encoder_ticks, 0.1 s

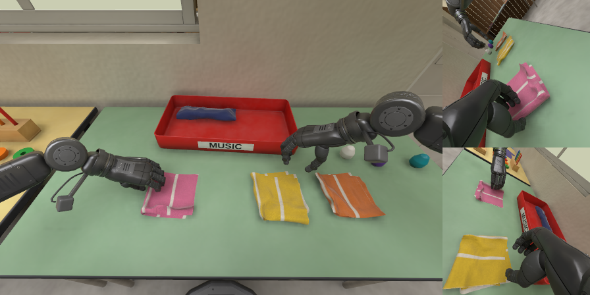R joints 102 69 -92 116 104 -54 -16, 439 -207 123, -3 4 -100, 50 86 2, 41, tips 15 19 125, 21 75 126, 4 75 125, -13 76 122, -28 78 110. L joints 67 70 -70 115 105 -52 -61, 419 217 29, 20 -7 -98, 0 100 -7, 31, tips 15 -25 124, 21 -70 125, 4 -72 125, -12 -72 122, -27 -74 109. Torso joints 206. Base. Head 0 40. Camera 141 0 511, 68 0 -74, 0 -100 0
3203,2831,999,3367,3235,1430,1870,41,15,19,125,21,75,126,4,75,125,-13,76,122,-28,78,110,2806,2849,1255,3354,3244,1453,1350,31,15,-25,124,21,-70,125,4,-72,125,-12,-72,122,-27,-74,109,206,0,0,2048,2049,2503

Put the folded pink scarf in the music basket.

3201,2830,998,3366,3234,1432,1869,42,15,19,125,21,75,126,4,75,125,-13,76,122,-28,78,110,2809,2846,1228,3345,3242,1472,1337,32,15,-23,124,21,-70,126,4,-71,125,-12,-72,122,-27,-73,109,207,0,0,2048,2049,2503
